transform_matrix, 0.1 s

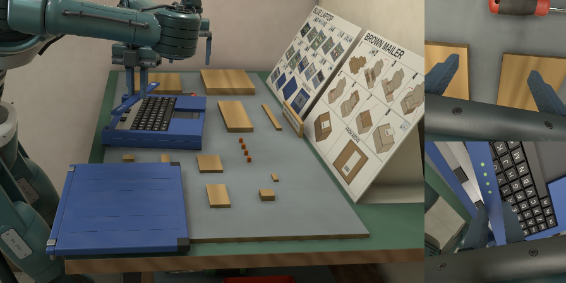R 315 2 105, 0 0 -100, 87 -49 0, 21. L 503 262 121, -1 0 -100, -96 28 1, 96. Base. Camera 151 -1304 506, 25 90 -37, 97 -25 3
right matrix: 0.488 0.873 0.001 0.315 0.873 -0.488 0.000 0.002 0.000 0.001 -1.000 0.105; gripper: 0.021
left matrix: -0.280 -0.960 -0.006 0.503 -0.960 0.280 0.000 0.262 0.002 0.005 -1.000 0.121; gripper: 0.096
base: 0.000 0.000 0.000

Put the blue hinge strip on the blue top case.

right matrix: 0.320 0.947 0.001 0.290 0.947 -0.320 0.000 0.030 0.000 0.001 -1.000 0.094; gripper: 0.010
left matrix: -0.280 -0.960 -0.005 0.503 -0.960 0.280 -0.001 0.262 0.002 0.005 -1.000 0.121
